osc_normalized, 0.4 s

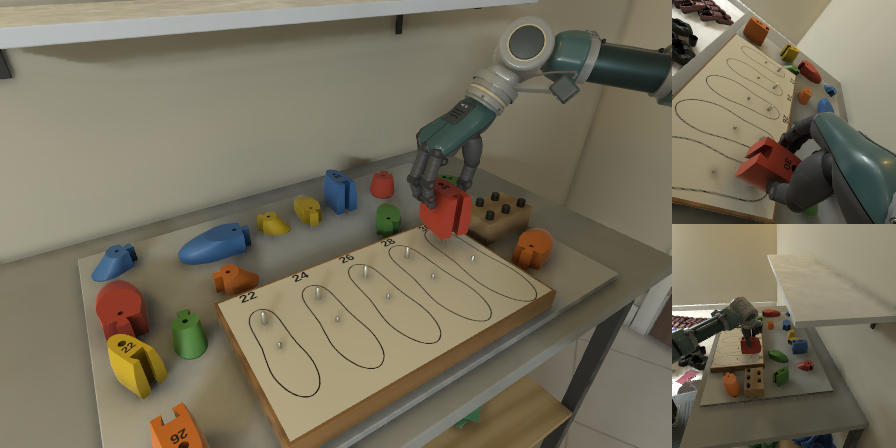R 466 -261 928, 0 1 -100, 35 94 1, 36, tips 15 20 124, 23 71 125, 7 71 125, -10 43 56, -22 42 51. Base. Camera 167 221 1226, 63 -56 -54, -67 -74 -1

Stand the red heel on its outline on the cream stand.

[-0.084, -0.046, -0.038, 0.007, -0.004, 0.224, 0.56, 0.000, 0.000, 0.000, 0.000, 0.000, 0.000, 0.000, 0.000, 0.000, 0.000, 0.000, 0.000, 0.000, 0.000, 0.000, 0.000, 0.000, 0.000]
